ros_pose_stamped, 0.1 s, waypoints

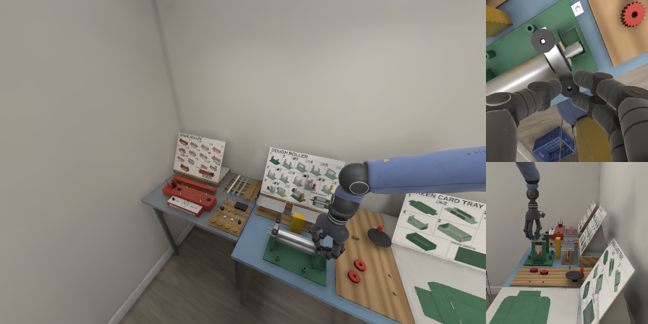R 590 -109 176, 0 1 -100, -51 -86 -1, 12, tips 0 -18 176, 15 17 177, -15 17 177. Base. Camera 139 32 829, 75 35 -56, 42 -91 0
pose: {position: {x: 0.5895, y: -0.1093, z: 0.1760}, orientation: {x: -0.965, y: 0.262, z: 0.001, w: 0.004}}
gripper: {position: 0.0122}
thumb: {thumb_x: 0.0000, thumb_y: -0.0180, thumb_z: 0.1763}
index: {index_x: 0.0152, index_y: 0.0168, index_z: 0.1772}
middle: {middle_x: -0.0152, middle_y: 0.0166, middle_z: 0.1774}
base: {forward: 0.0000, left: 0.0000, turn_left: 0.000}

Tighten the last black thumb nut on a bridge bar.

pose: {position: {x: 0.5905, y: -0.1111, z: 0.1765}, orientation: {x: -0.842, y: 0.540, z: 0.002, w: 0.002}}
gripper: {position: 0.0001}
thumb: {thumb_x: 0.0000, thumb_y: -0.0042, thumb_z: 0.1707}
index: {index_x: 0.0152, index_y: 0.0094, index_z: 0.1742}
middle: {middle_x: -0.0152, middle_y: 0.0085, middle_z: 0.1743}
